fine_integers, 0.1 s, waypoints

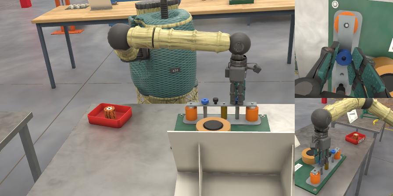R 776 105 104, 0 0 -100, 82 -57 0, 28. Camera 1928 -447 754, -89 14 -44, 20 97 -10
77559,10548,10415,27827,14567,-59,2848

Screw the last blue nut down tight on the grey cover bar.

77484,10553,10421,31302,1262,-114,1870
